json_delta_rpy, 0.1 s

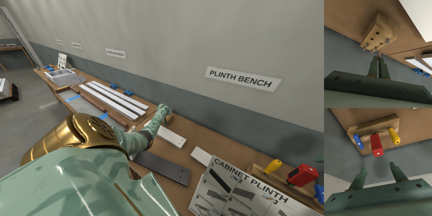R 664 -156 311, 52 13 -85, -25 97 0, 66. L 547 625 101, 52 52 -68, -70 71 0, 6. Base. Head 52 37. Camera 84 69 693, 49 63 -60, 79 -61 0

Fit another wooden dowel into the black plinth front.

{"left": {"position": {"x": -0.4, "y": -0.7, "z": 1.2}, "rotation": {"roll": 0.4, "pitch": 0.1, "yaw": -0.2}, "grip": 0.00}}
